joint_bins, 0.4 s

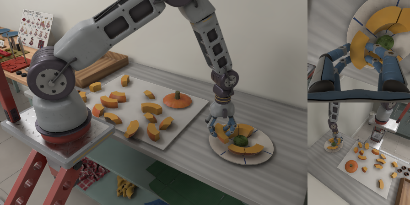R joints 39 54 99 -2 23 18, 643 -371 77, 4 -5 -100, 57 -82 6, 31, tips 18 -23 146, 18 24 146, -18 24 146, -18 -23 145. Torso joints 552. Base. Camera -193 -627 751, 69 49 -54, 57 -82 -2

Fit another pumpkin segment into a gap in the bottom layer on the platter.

128 136 127 121 109 135 32 128 128 128 128 128 128 128 128 128 128 128 128 128 128 128 128
